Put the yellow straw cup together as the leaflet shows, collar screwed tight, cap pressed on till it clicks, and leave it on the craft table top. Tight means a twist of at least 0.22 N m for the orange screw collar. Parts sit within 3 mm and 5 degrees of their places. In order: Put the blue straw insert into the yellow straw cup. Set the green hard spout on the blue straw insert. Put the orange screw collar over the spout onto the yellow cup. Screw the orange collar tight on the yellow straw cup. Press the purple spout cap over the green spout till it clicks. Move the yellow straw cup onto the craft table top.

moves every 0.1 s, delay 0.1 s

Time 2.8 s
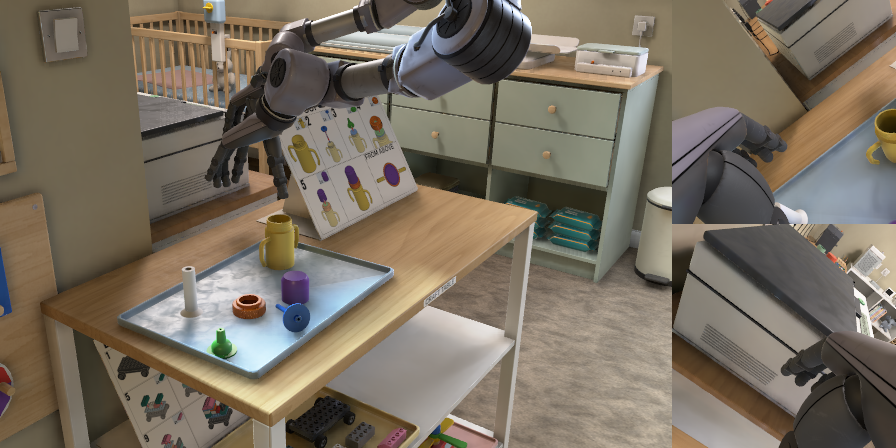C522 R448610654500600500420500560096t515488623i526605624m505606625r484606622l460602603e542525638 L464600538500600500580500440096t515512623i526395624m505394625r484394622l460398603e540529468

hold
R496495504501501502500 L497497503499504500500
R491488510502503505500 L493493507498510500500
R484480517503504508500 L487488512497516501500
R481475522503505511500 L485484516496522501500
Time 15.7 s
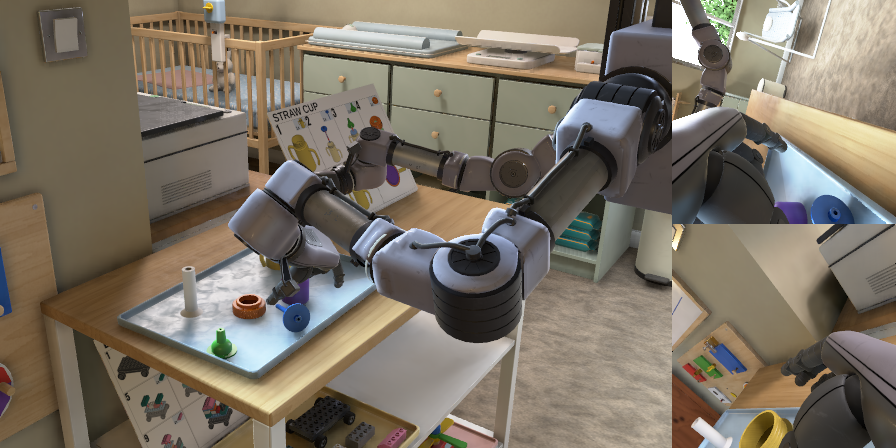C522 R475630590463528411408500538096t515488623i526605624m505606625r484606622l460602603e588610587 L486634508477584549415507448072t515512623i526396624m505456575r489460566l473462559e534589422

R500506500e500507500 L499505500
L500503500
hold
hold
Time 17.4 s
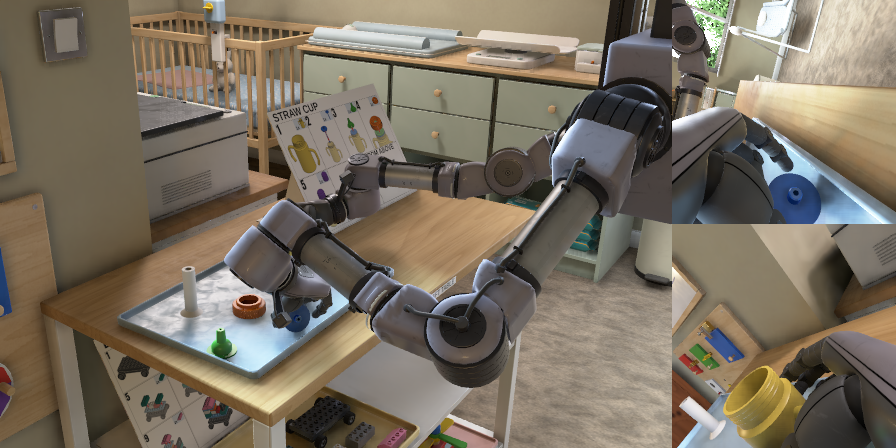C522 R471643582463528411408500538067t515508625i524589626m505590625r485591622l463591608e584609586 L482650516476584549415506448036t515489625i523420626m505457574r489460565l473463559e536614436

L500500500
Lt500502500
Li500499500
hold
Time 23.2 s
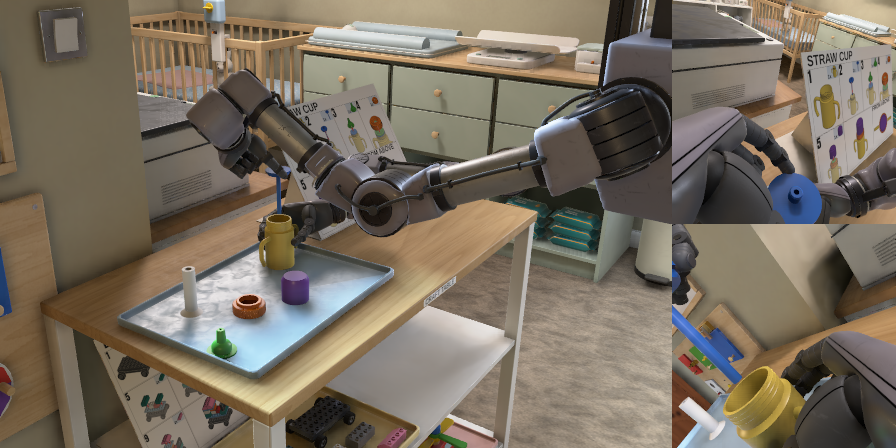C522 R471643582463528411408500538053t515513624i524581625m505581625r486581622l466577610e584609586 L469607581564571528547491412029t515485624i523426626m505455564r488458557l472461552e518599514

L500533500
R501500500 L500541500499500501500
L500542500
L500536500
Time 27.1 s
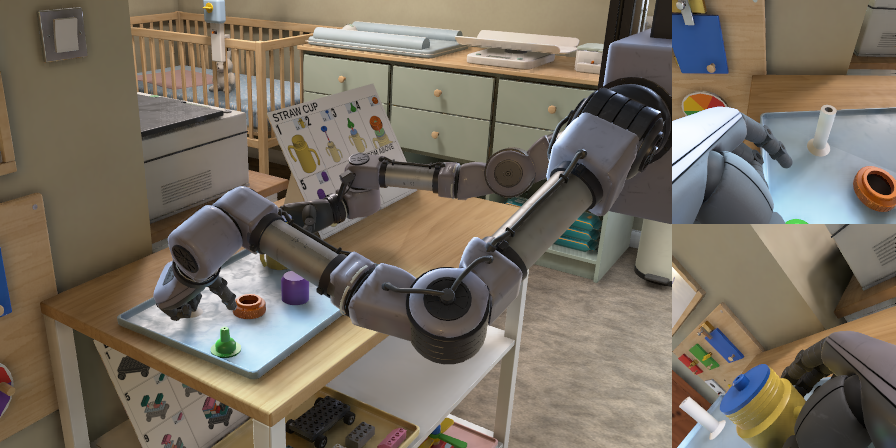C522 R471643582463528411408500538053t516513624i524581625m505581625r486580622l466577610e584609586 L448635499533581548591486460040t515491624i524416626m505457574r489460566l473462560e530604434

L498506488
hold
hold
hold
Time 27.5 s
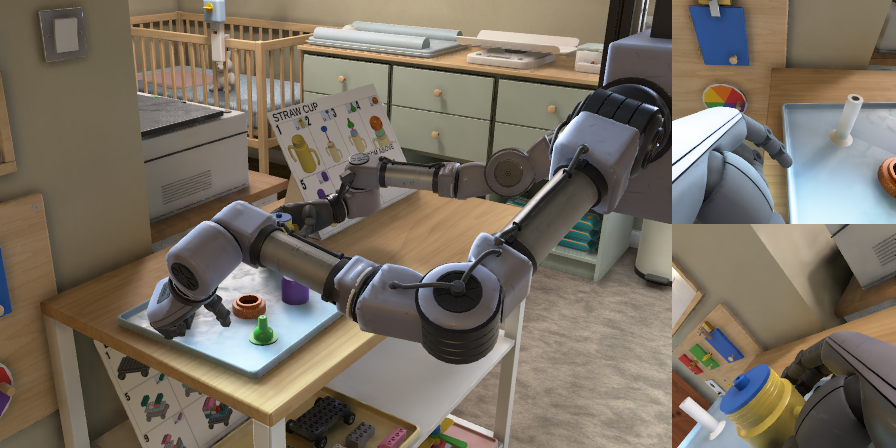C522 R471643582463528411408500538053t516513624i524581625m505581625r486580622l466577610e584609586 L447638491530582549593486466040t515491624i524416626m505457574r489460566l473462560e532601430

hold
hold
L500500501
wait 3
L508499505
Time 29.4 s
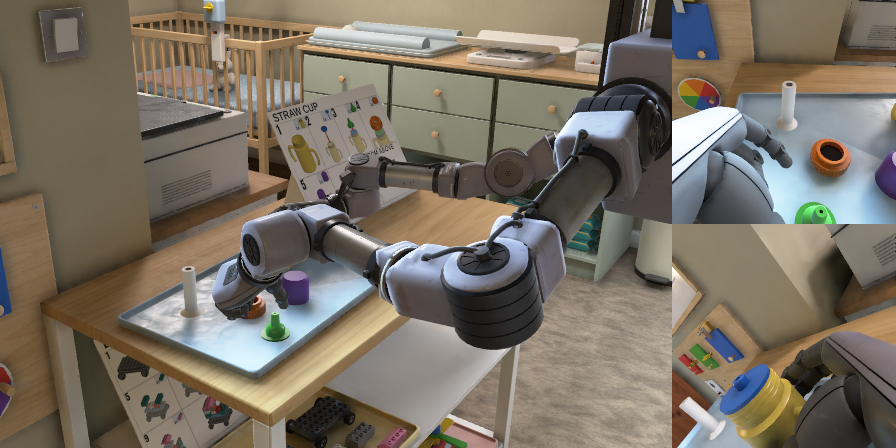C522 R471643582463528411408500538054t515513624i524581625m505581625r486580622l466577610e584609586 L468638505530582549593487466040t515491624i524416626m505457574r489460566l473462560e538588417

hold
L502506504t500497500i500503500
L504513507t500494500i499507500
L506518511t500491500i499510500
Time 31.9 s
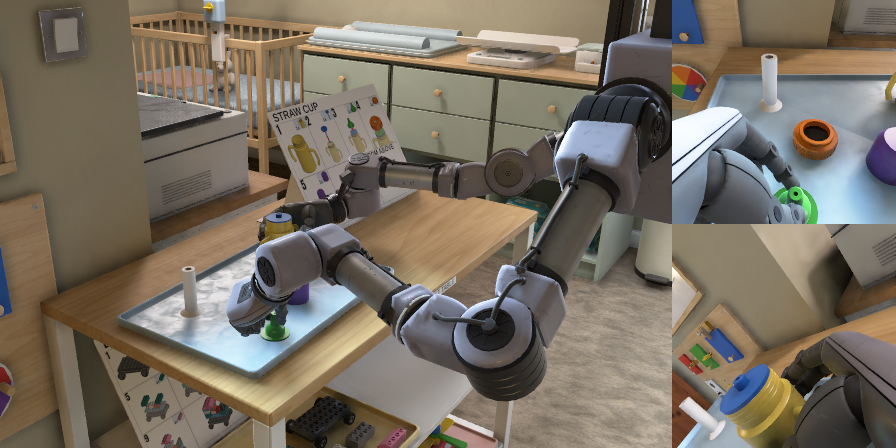C522 R471643582463528411408500538053t515513624i524582625m505581625r486580622l466577610e584609586 L471649511530582549593486466003t515467625i521443626m505456574r489460566l473462559e544611426

L499480513m500500497r500500497
L498472525m500500497r500500497l500500498
L498470537t501494499i499507498m500500497l500499498
L498470546
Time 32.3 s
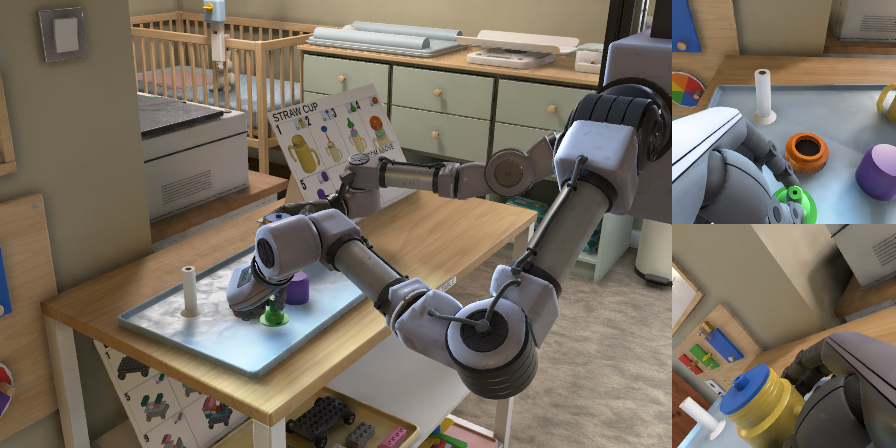C522 R471643581463528411408500538053t515513624i524582625m505581625r486580622l466577610e584609586 L471642516530582548593486466002t515466624i521443626m505456570r489460562l473462556e542614431

L498472551500501500500m500500498r500499499
L498474553
L498475554
L498477555500501500500
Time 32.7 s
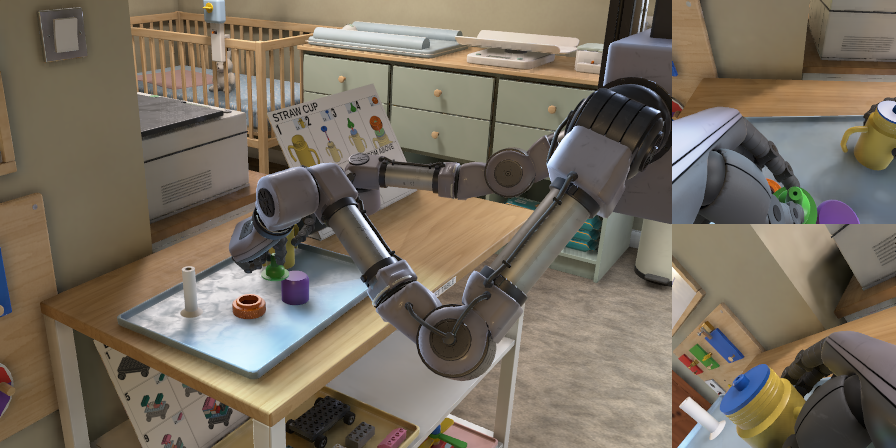C522 R471643582463528411408500538053t515513624i524582625m505581625r486580622l466577610e584609586 L470631536530582549593486466002t515466625i521443626m505456567r489459560l473462555e537628460

L498479555
L498481555
L498483555500501500500
L498487552
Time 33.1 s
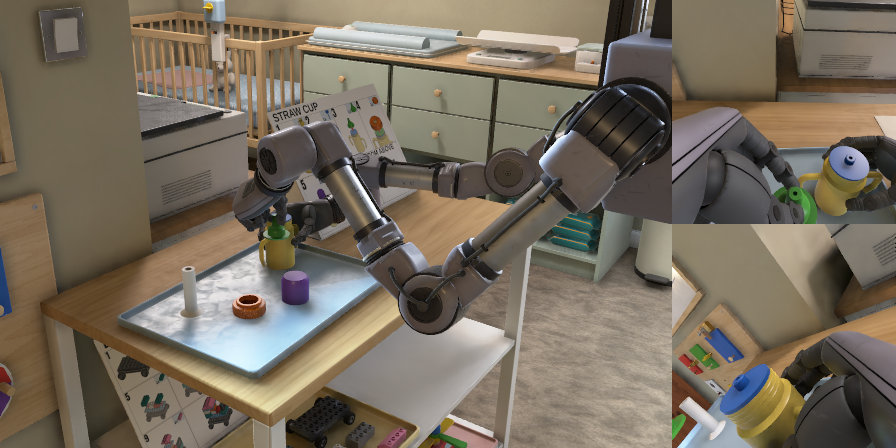C522 R471643582463528411408500538053t515513624i524582625m505581625r486580622l466577610e584609586 L470622558531582548592486465002t515466625i521443626m505456567r488459560l473462555e535629495

L498492545
L499499534
L499504522
L500505511
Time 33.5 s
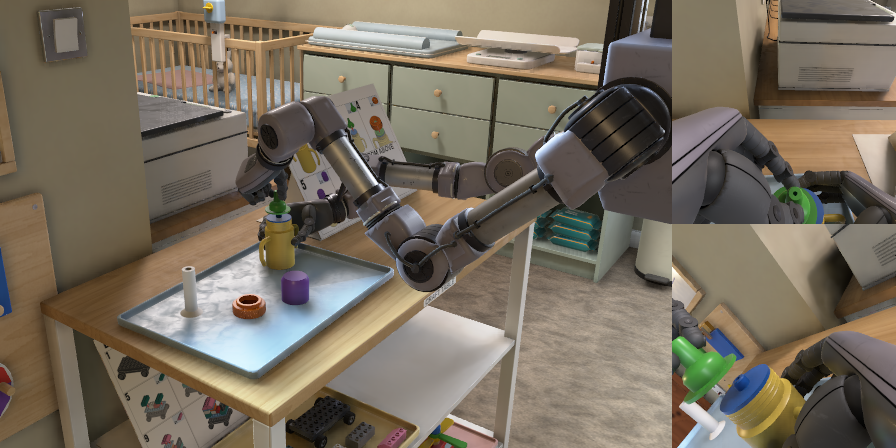C522 R471643582463528411408500538053t515513624i524582625m505581625r486580622l466577610e584609586 L469618577532582548592486464002t515466625i521443626m505456567r488459560l473462555e537622515

hold
L500501500
hold
hold
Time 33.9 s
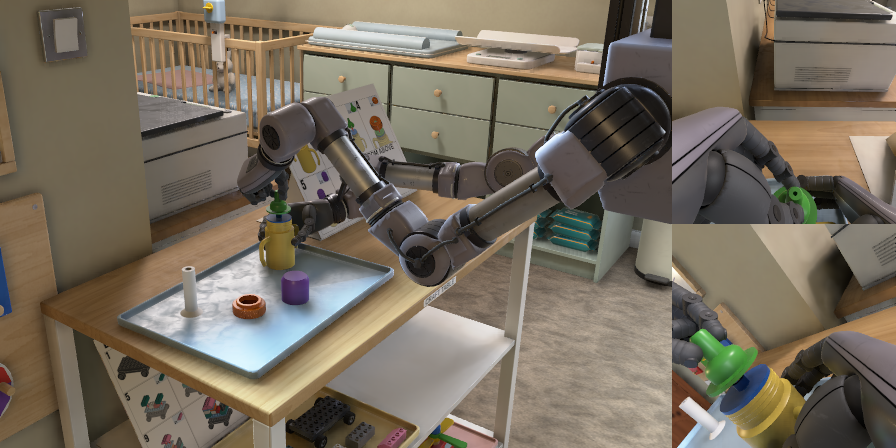C522 R471643582463528411408500538053t515513624i524582625m505581625r486580622l466577610e584609586 L469619580531582548592486464002t515466625i521443626m505456567r488459560l473462555e538622518

hold
L500500499499500500500
L500501499
L501503500499500499500
L501505500499500499500
L500505500
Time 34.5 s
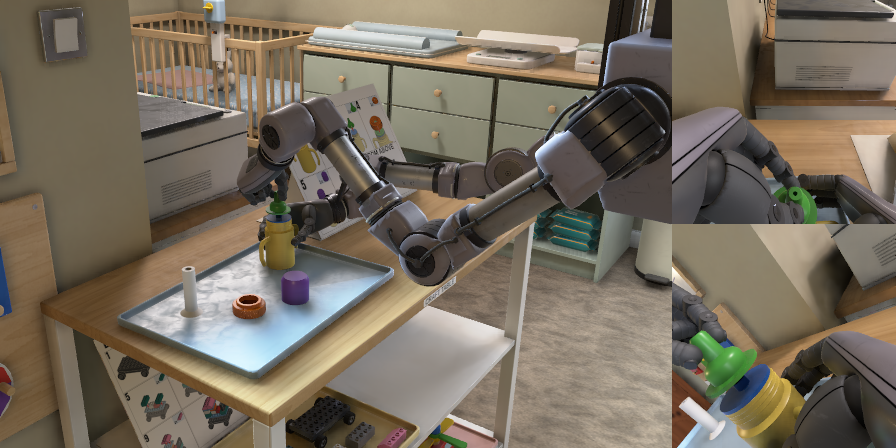C522 R471643582463528411408500538053t515513624i524582625m505581625r486580622l466577610e584609586 L469620580532582547592485464002t515466625i521443626m505456567r488459560l473462555e538622518

L500506500
L500506500
L500506500
L500504500
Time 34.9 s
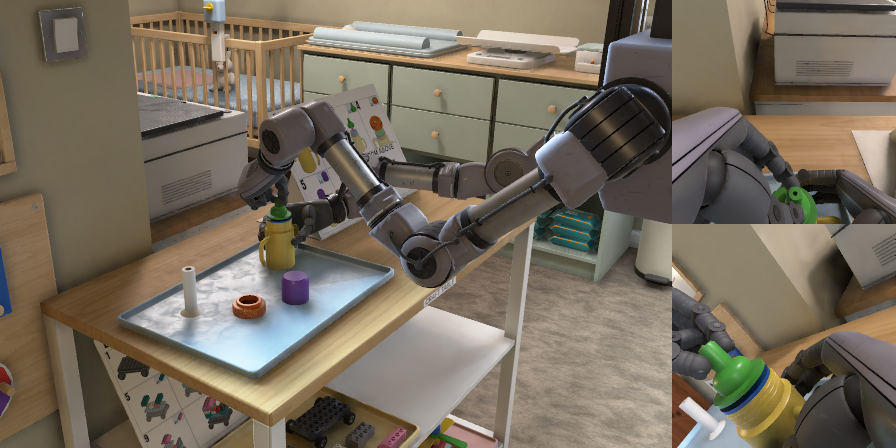C522 R471643582463528411408500538053t515513624i524582625m505581625r486580622l466577610e584609586 L469622580532582547592485464002t515466625i521443626m505456567r488459560l473462555e539623518

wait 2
Lt501497499i499504499
Lt499500500i500501500
Lt500501500i500499500
hold
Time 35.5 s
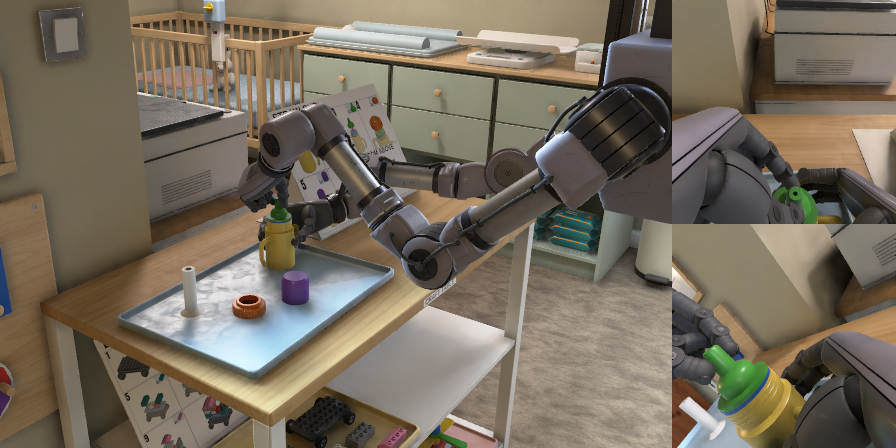C522 R471643582463528411408500538053t515513624i524581625m505581625r486580622l466577610e584609586 L469623580532582547592485464003t514467625i521443627m505456567r488459560l473462555e539623517

Lt500501500i500499500
L500499498t500501500i500499500
L498495491t500505500i500495500
L495492481498499501500t501507499i501492499m500500504r500501503l500501502
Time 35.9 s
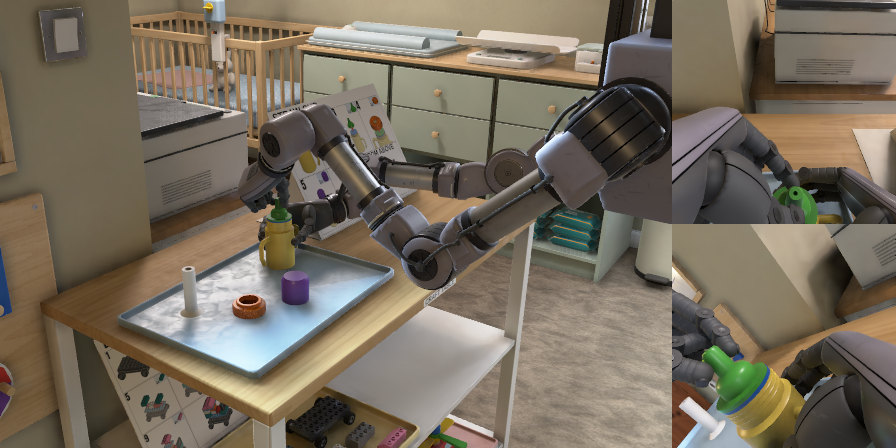C522 R471643582463528411408500538053t515513624i524582625m505581625r486580622l466577610e584609586 L469623579532582547592485464005t514469625i521441626m505456567r488459560l473462555e539623517

L493496468493497503500t501509499i501490499m500500505r500501504l500501503
L492503460488494505500t500510500i501490500m500500505r500501504l500501504
L493511455484492507500t500510500i501490500m500500503r500500503
L493516452482490509500t500511500i501490500m500500502
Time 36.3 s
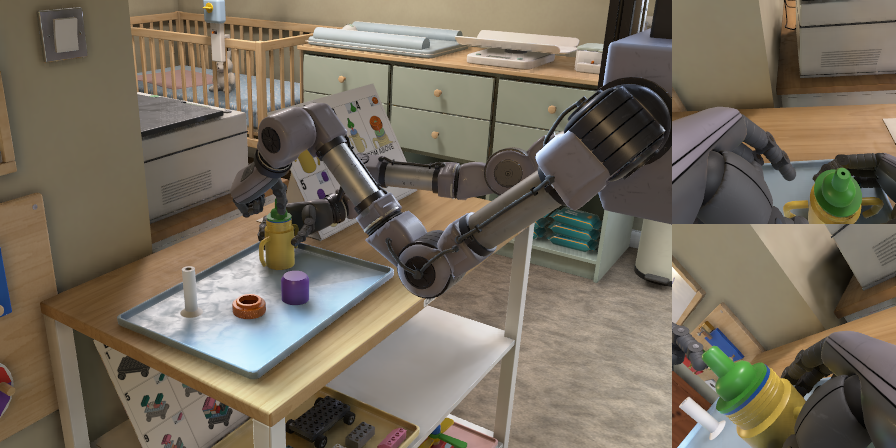C522 R471643582463528411408500538053t515513624i524582625m505581625r486581622l466577610e584609586 L466623565525589539595486472022t515480624i523429626m505456572r489460564l473463558e537624512

L493520451480489510500t500511500i501489500
L492522451479489510500t500511500i501489500m500500501r500500501
L493522456480490509500t500509500i501491500
L494521462483492508500t500504500
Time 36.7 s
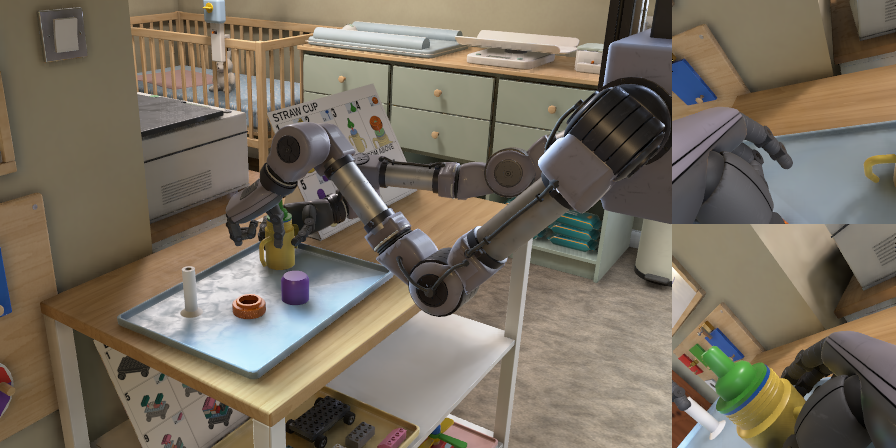C522 R471643582463528411408500538053t515513624i524582625m505581625r486580622l466577610e584609586 L462631544508598515599494489042t515493624i524415626m505457574r489460566l473463559e541630507

L496519471488494505500
L497515480492496503500
L498509489
hold
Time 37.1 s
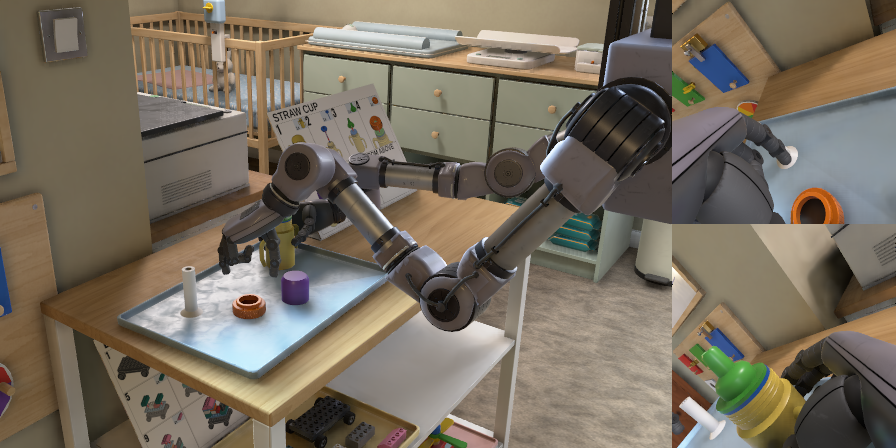C522 R471643582463528411408500538053t515513624i524582625m505581625r486580622l466577610e584609586 L460638533501600501600499497047t515496624i524412626m505457574r489460566l473463559e545634502

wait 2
Lt500501500i500499500m500500501
Lt500504500i501495500m500499511
Lt500510500i501491500m500486535
Lt500513499i501486499m500463546
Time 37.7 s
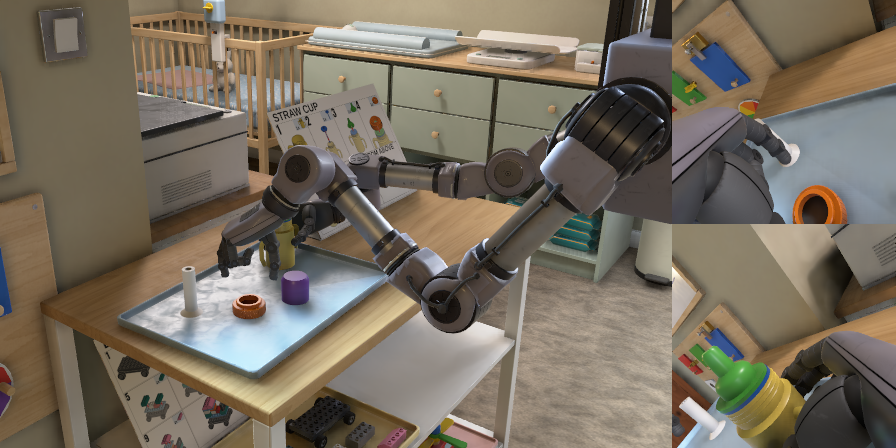C522 R471643582463528411408500538053t515513624i524582625m505581625r486580622l466577610e584609586 L460638533500600500600500497049t515497624i524410626m505457577r489460566l473463559e545634502

Lt500512499i501491500m500443536
Li501493499m500454516
Lm500473501
Lm500490499
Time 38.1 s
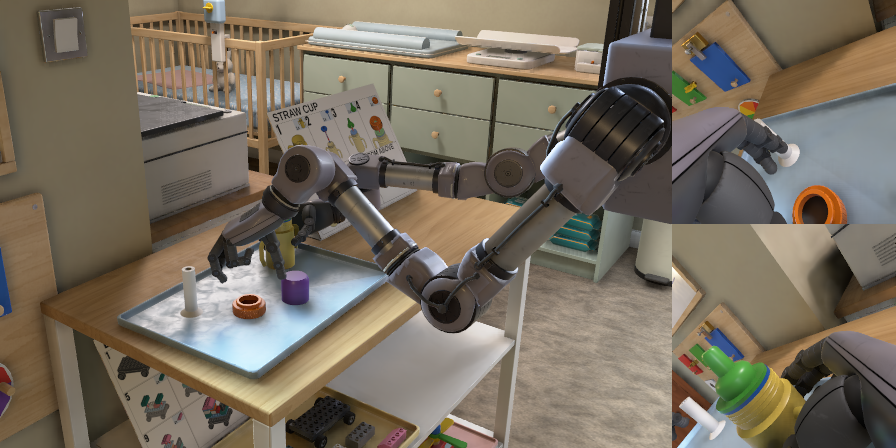C522 R471643582463528411408500538053t515513624i524582625m505581625r486580622l466577610e584609586 L460638533500600500600500497096t515511623i526396625m505404627r489460566l473463559e545634502

Lm500496499
hold
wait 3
L500508500t500492502i500505501m500502500
L500516500t500489502i499508501m500505500
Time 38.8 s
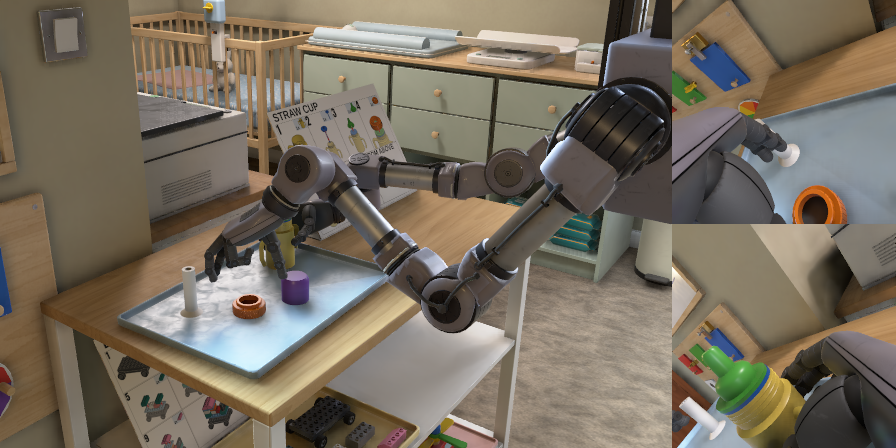C522 R471643582463528411408500538053t515513624i524582625m505581625r486580622l466577610e584609586 L460638533500600500600500497096t515512623i526394624m505394625r489460566l473463559e545634502

L500523500499500500500i499510501m500508500
L500523500t500494500i500505500m500510500
L500522501500500501500t500496500i500504500m500510500
L500519501t500496500i500504500m500505500
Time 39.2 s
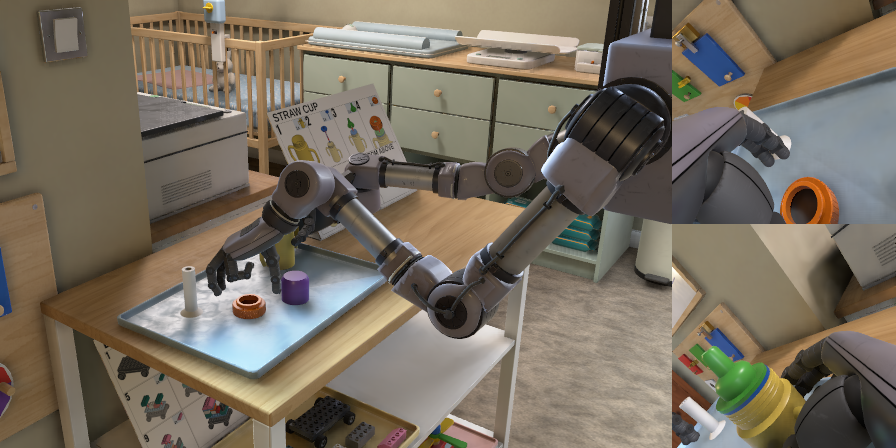C522 R471643582463528411408500538053t515513624i524582625m505581625r486580622l466577610e584609586 L460646533500600499600500497082t515501625i525405626m505402625r489460566l473463559e548636500

L500515500t500497500i500501500m500501500
L500511500t501488500i500505500m500505500r500500498l500499499
L500506500t501500500i500499500m500501500r500499500l500500501
Lt500502500i500501500m500501500r500500501l500500501
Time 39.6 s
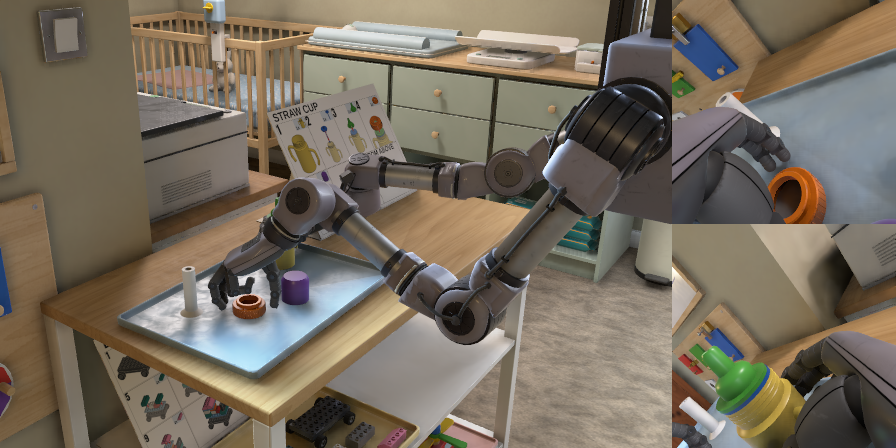C522 R471643582463528411408500538053t515513624i524582625m505581625r486580622l466577610e584609586 L460652533500600500600500497074t515497625i525408626m505407625r489460566l473463559e551638499

Lr500500501
hold
Lt500499500i500501500m500502500
Lt500496500i500504500m500505500
Lt500492500i499507500m500508500
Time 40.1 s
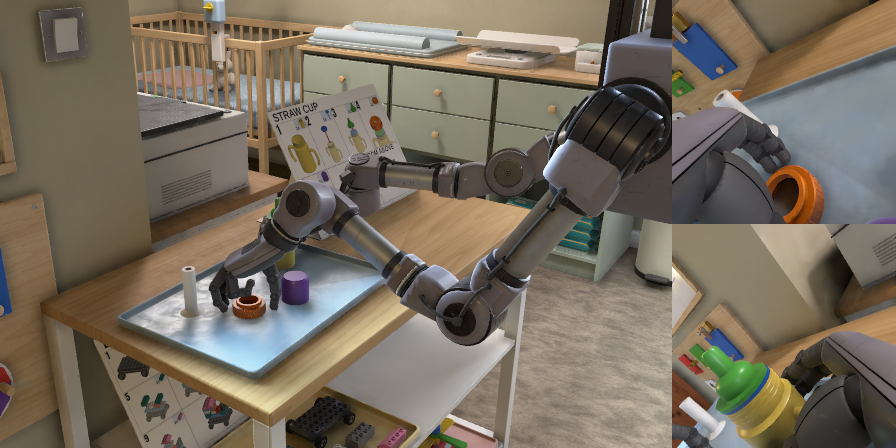C522 R471643582463528411408500538053t515513624i524582625m505581625r486580622l466577610e584609586 L460653533500600500600500497071t515496625i524410626m505410625r489460566l473463560e551638499

L501500500t500490500i499510500m500510500
Lt500490500i499511500m500510500
Lt500497500i500504500m500505500
Lt500501500m500501500
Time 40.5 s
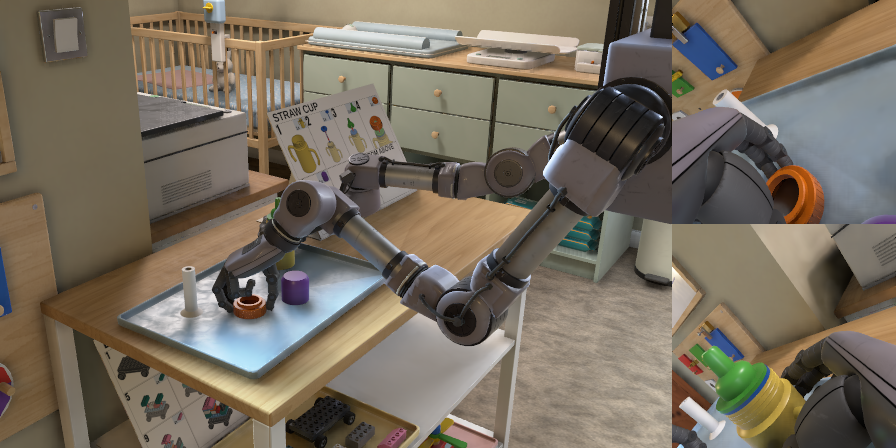C522 R471643582463528411408500538053t515513624i524582625m505581625r486580622l466577610e584609586 L460653533499600500600501497053t515488625i523420626m505420626r489460566l473463560e551638499

Lt501485498i500506499m500506498r500500498l500500499
Lt502469494i499514498m500513496r500500497l500500497
Lt503460488i498519496m500519494r500500497
L500498500t503462489r500500497l500500497
L500489502500499500500t503461488i498522495m500521494r500500497l500500498
L501477505500497500500t503464490i498520496r500500497l500500498
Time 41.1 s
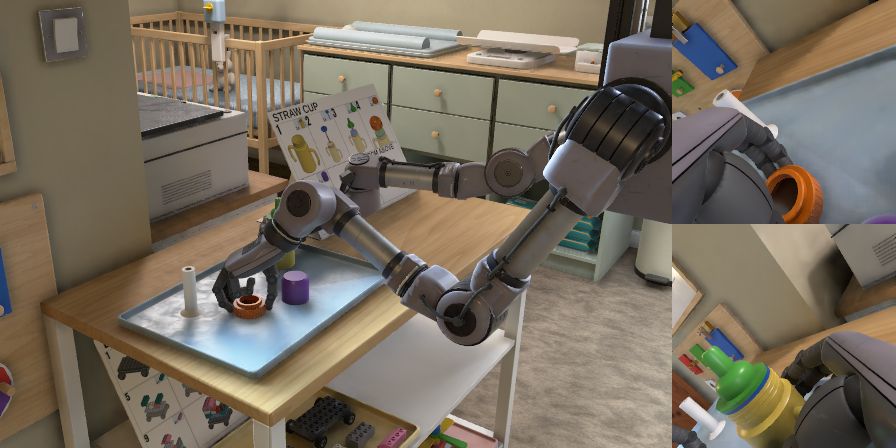C522 R471643582463528411408500538053t515513624i524582625m505581625r486580622l466577610e584609586 L460653533500600500600500497050t515485624i523421625m505420625r489460563l473463557e551638499

L502466513500490500500t503467492i499518497m500518496r500500497l500500498
L503460521500483500500t503472494i499515498m500516497r500499497l500499498
L505457529500478500500t503476495i499513498m500514497r500499497l500499498
L507456535500476500500t503480497i499511499m500512498l500499498
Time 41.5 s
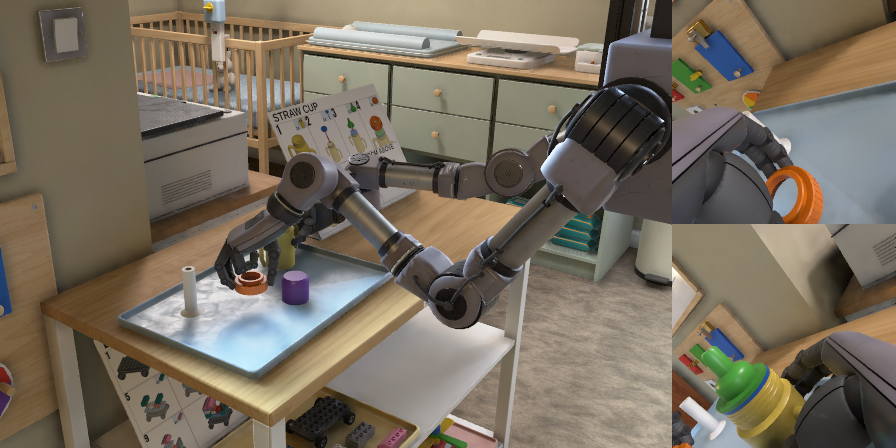C522 R471643582463528411408500538053t515513624i524582625m505581625r486580622l466577610e584609586 L461641537499600500599501510050t514486624i523422625m505421625r488459559l473462554e549634509

L508458540499475499500t502483498i499510499m500511498r500499498l500499498
L509462543499475499500m500510498
L509466545500476500500t502480497r500498499l500499499
L510471547500476500500t502476496i499511498m500511497l500499499
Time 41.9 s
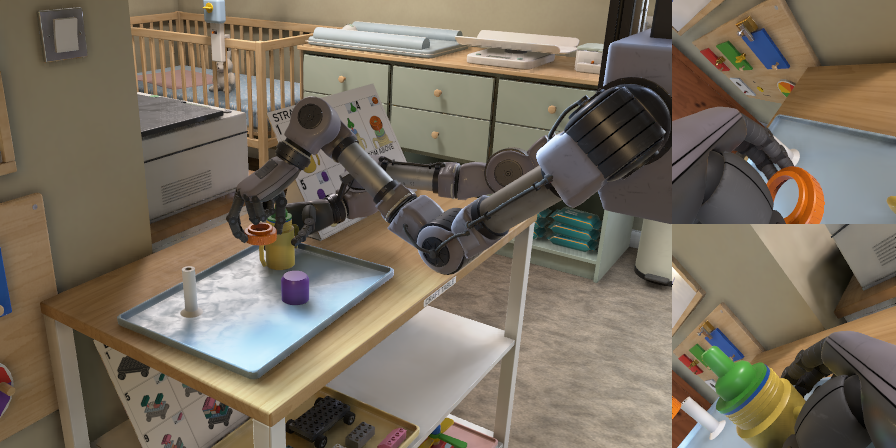C522 R471643582463528411408500538053t515513624i524582625m505581625r486580622l466577610e584609586 L464624553500600500590500544051t515488625i523422626m505421626r488458556l472461552e546619531

L510479551500476500500t502472495i499513498m500513497
L510489552500476500500t502470494i499514498m500514496
L509508542500478500500
L507523531500480500500
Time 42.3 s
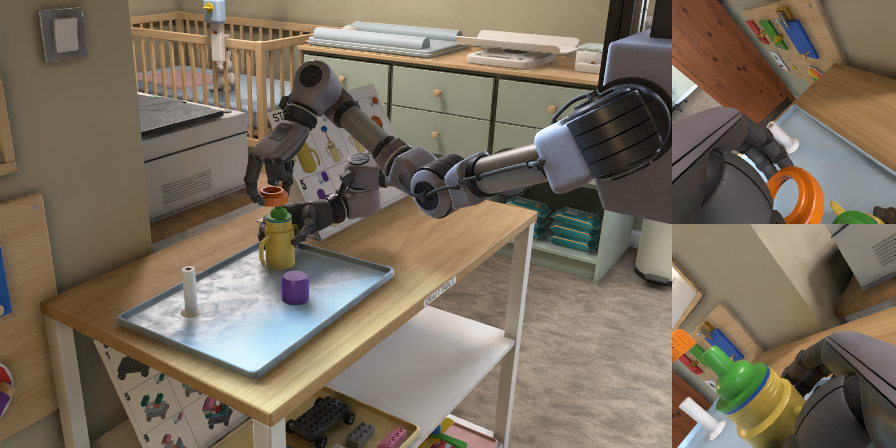C522 R471643582463528411408500538053t515513624i524582625m505581625r486580622l466577610e584609586 L468615573500600500570500572050t515487625i523422625m505421626r488457555l472460551e545600545

L504528516500485500500t503471494
L502523506501490500500
L500514501
Lt503472494
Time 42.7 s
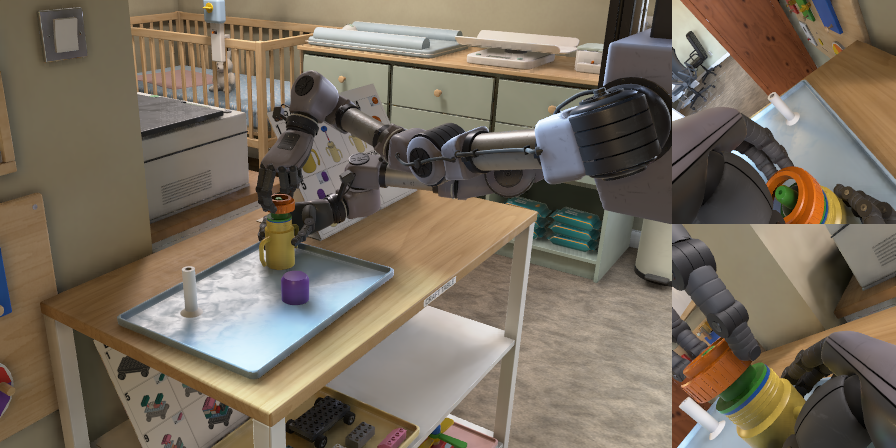C522 R471643582463528411408500538053t515513624i524582625m505581625r486580622l466577610e584609586 L471624582500600499552501585050t515487625i523422626m505421625r488457555l472460551e543590549

hold
Lt502473495i499513498m500513497
hold
L499501498t502475495i499512498
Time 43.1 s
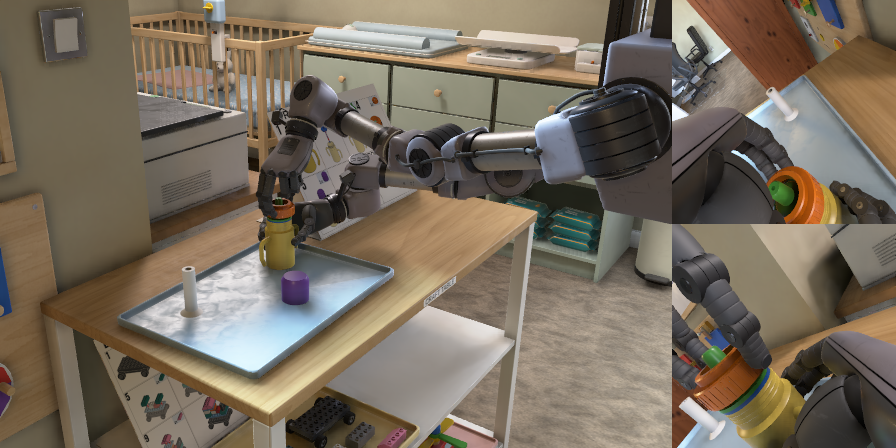C522 R471643582463528411408500538053t515513624i524582625m505581625r486580622l466577610e584609586 L471625582500600500551500586050t515487625i523422626m505421626r488457555l472460551e543590549

L499503496500499500500m500512497
L499503497t502476496
L500503499i499511498
hold
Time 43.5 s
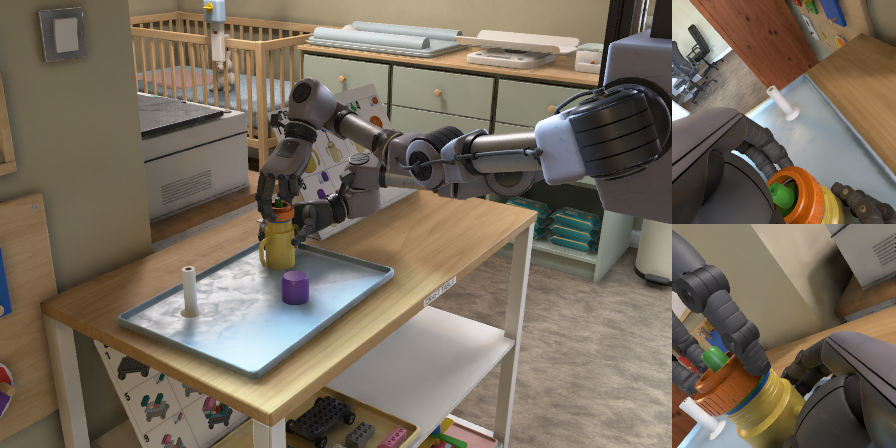C522 R471643582463528411408500538053t515513624i524582625m505581625r486580622l466577610e584609586 L470626581500600500551500586050t515487625i523422626m505421626r488457555l472460551e543591549

L500502500
L499502501
Lt502474495i499512498
L500502501
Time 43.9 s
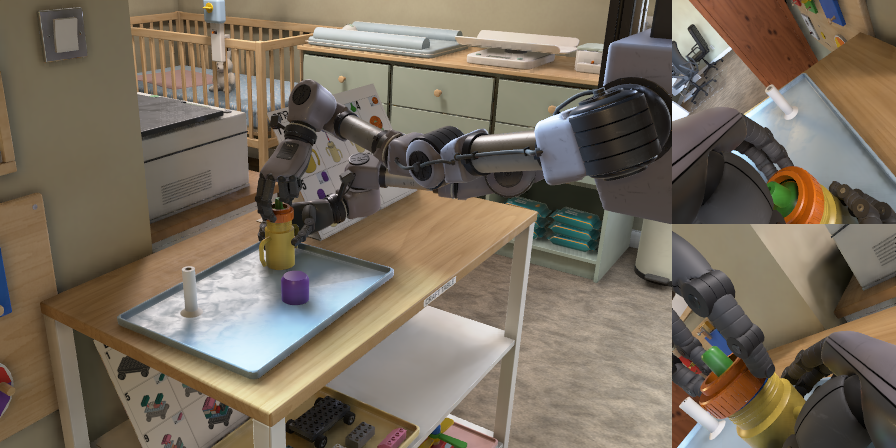C522 R471643582463528411408500538053t515513624i524582625m505581625r486580622l466577610e584609586 L470627581500600500551500586050t515487625i523422625m505421626r488457555l472460551e543591549

L500503500
L501504500
L500503500
hold
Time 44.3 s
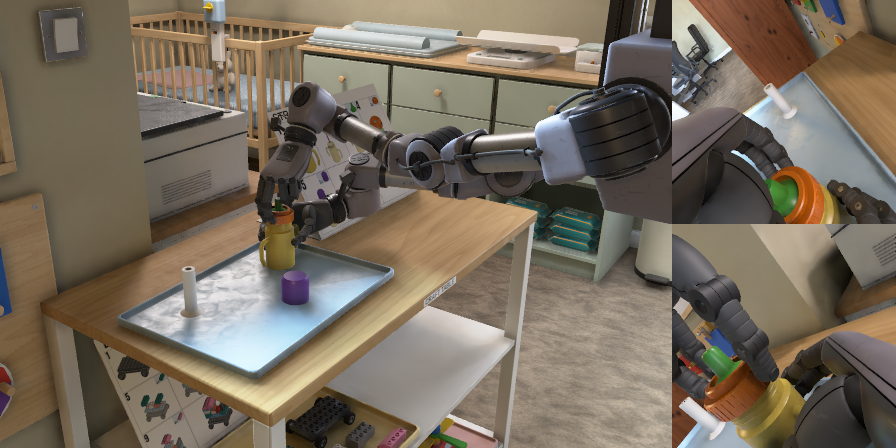C522 R471643582463528411408500538053t515513624i524581625m505581625r486580622l466577610e584609586 L470629581500600500551500586050t515487625i523422625m505421626r488457555l472460551e543591549

hold
L500501500
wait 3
L500501501500512499500
L500501501500532499500
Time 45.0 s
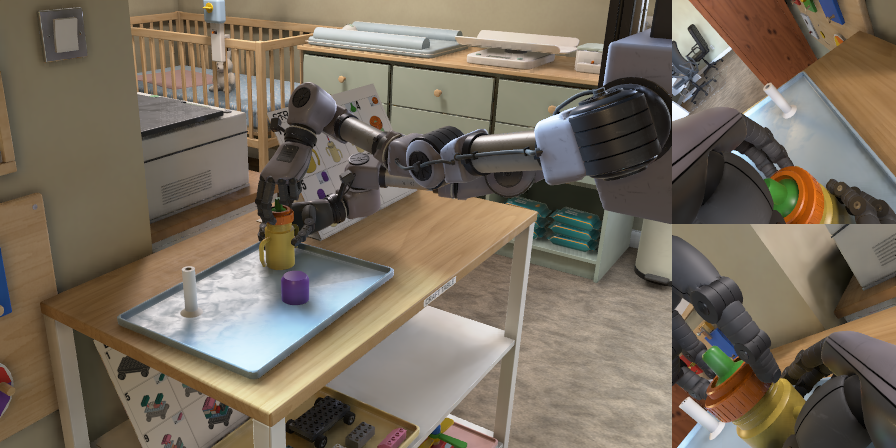C522 R471643582463528411408500538053t515513624i524582625m505581625r486580622l466577610e584609586 L470629581500600500552500586050t515487625i523422625m505421625r488457555l472460551e543591549

L501502500501547500500
L502502499501553500500
L501501499500555500500
L501501500500555500500
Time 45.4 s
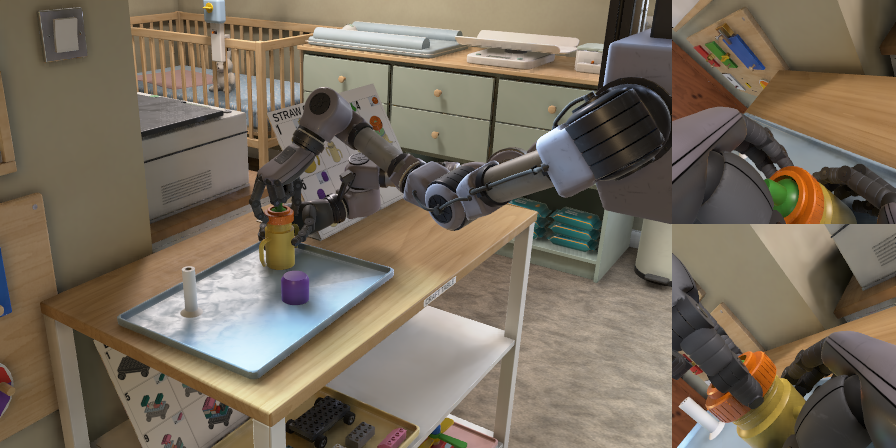C522 R471643582463528411408500538053t515513624i524582625m505581625r486581622l466577610e584609586 L470629581501600500589499546050t515487625i523422625m505422625r488457555l472460551e551608545

L501502500500555500500
L501502499501555500500
L501501499501555500500
L501501499501554500500m500513497
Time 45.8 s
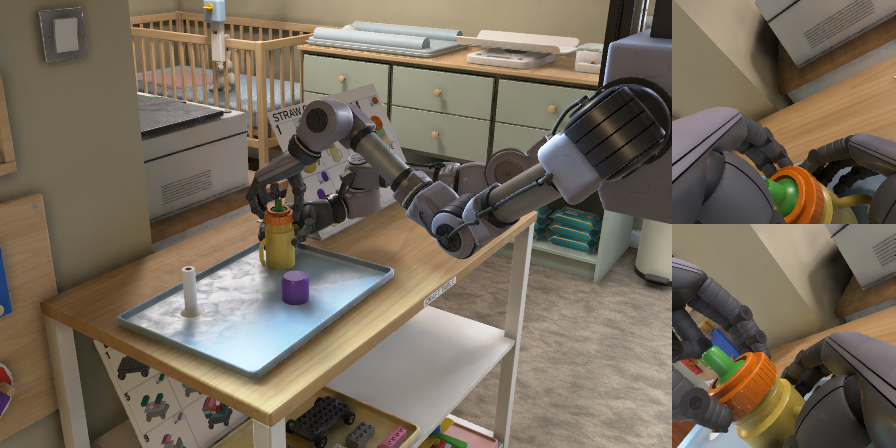C522 R471643582463528411408500538053t515513624i524582625m505581625r486581622l466577610e584610586 L470629581501600500593499463050t516487625i523422625m505421625r488457555l472460551e554618537

L501501500500555500500
L500501499500554499500
L500501499501555499500
L500501498501554499500
